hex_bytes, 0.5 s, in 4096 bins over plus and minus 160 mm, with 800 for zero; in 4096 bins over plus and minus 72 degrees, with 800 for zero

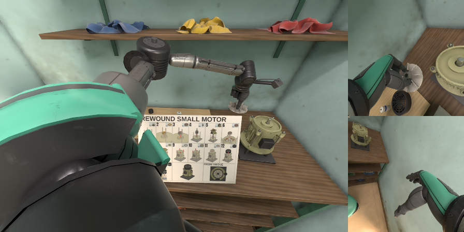R 420 100 -261, 0 100 0, 76 0 66, 96, tips 15 -12 123, 21 106 124, 4 106 125, -13 107 122, -28 104 102. L 323 357 521, 0 100 0, -50 0 -87, 7, tips 15 -32 125, 15 -63 126, 6 -45 63, -10 -42 56, -22 -42 51. Base. Head 57 39. Camera 581, 0 63 77, 100 1 0

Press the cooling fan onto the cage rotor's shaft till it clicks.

800800800800800800000800800800800800800800800800800800800800800800CA391E67E800800800FFF800800800800800800800800800800800800800800800800800800800800
